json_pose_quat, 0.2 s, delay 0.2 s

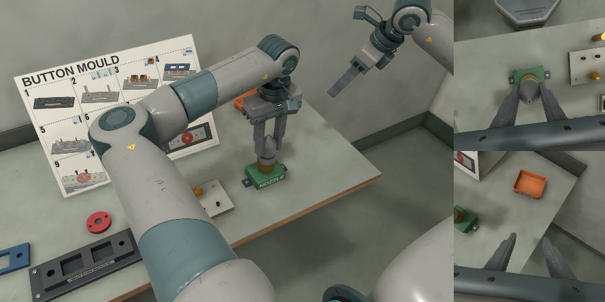R 646 -308 177, 38 19 -91, 45 -89 0, 57. L 581 -56 113, 0 0 -100, -2 100 0, 41. Base. Camera 52 300 761, 63 -29 -72, -43 -90 -1
{"right": {"position": [0.646, -0.308, 0.177], "rotation": [0.051, -0.949, -0.228, -0.211], "gripper": 0.057}, "left": {"position": [0.581, -0.056, 0.113], "rotation": [0.001, 0.012, -1.000, 0.000], "gripper": 0.041}, "base": [0.000, 0.000, 0.000]}

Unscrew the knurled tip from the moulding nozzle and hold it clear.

{"right": {"rotation": [0.051, -0.949, -0.228, -0.210]}, "left": {"position": [0.581, -0.057, 0.118], "rotation": [0.002, 0.531, -0.848, 0.001], "gripper": 0.031}}
